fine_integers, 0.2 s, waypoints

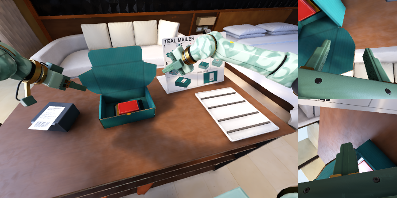R 636 -233 164, 53 48 -70, -52 -47 -72, 0. L 611 164 174, 45 -42 -79, 68 73 -1, 61. Base. Head -16 46. Camera 196 -22 453, 67 -19 -72, -27 -96 0
63634,-23318,16394,-21766,9696,-4112,0,61116,16407,17350,9101,23371,-3236,6111,0,0,0,-2784,7996

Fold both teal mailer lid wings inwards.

65666,-21168,16216,-21698,9897,-4186,0,63304,14337,17175,8997,23412,-3204,5811,-1,-11,0,-2777,7996
